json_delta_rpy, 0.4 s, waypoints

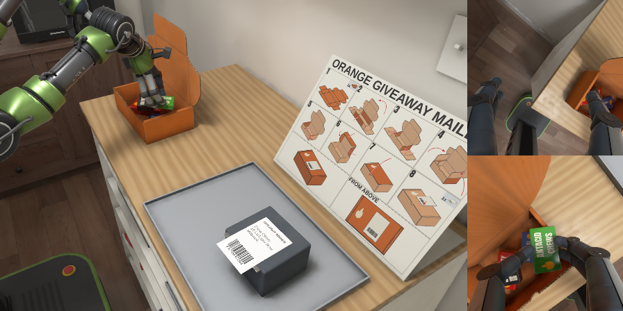R 536 -43 116, 25 -18 -95, -55 -84 1, 32, tips 0 -24 144, 12 22 145, -12 27 146. L 464 307 181, 30 -1 -95, 51 -85 17, 126, tips 0 76 146, 12 -74 147, -12 -74 147. Base. Camera 235 -916 624, 41 67 -62, 85 -52 1

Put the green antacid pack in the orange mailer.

{"right": {"position": {"x": 13.1, "y": 37.5, "z": -58.3}, "rotation": {"roll": 0.5, "pitch": -0.1, "yaw": -5.1}, "grip": 0.13, "thumb": {"thumb_x": 0.0, "thumb_y": 10.6, "thumb_z": -2.6}, "index": {"index_x": 0.0, "index_y": -5.5, "index_z": -2.0}, "middle": {"middle_x": 0.0, "middle_y": -11.7, "middle_z": -3.3}}, "left": {"position": {"x": -0.1, "y": 0.1, "z": 0.0}, "thumb": {"thumb_x": 0.0, "thumb_y": -0.1, "thumb_z": 0.1}, "index": {"index_x": 0.0, "index_y": 0.1, "index_z": 0.1}, "middle": {"middle_x": 0.0, "middle_y": -0.3, "middle_z": -0.1}}}
